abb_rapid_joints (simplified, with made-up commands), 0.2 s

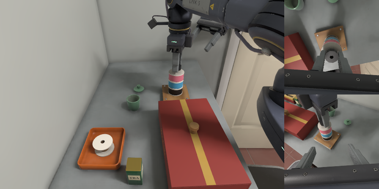R joints 10 -8 -16 124 38 43 84, 400 -265 168, 57 48 -67, 64 -77 0, 78. L joints -26 67 45 52 -52 92 -134, 485 -159 131, 0 0 -100, -29 -96 0, 30. Torso joints 420. Base. Camera 528 408 415, 13 -80 -58, -99 -11 -6
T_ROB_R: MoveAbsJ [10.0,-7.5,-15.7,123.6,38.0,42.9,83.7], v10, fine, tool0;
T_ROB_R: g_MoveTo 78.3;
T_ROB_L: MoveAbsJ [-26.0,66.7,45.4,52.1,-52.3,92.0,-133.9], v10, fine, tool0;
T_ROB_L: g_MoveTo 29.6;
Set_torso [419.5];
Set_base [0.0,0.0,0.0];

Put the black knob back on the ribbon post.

T_ROB_R: MoveAbsJ [10.0,-7.6,-15.6,123.6,37.9,42.9,83.8], v10, fine, tool0;
T_ROB_L: MoveAbsJ [-26.0,67.1,45.9,51.9,-52.6,93.0,-140.2], v10, fine, tool0;
T_ROB_L: g_MoveTo 44.6;
Set_base [-0.2,0.1,0.0];
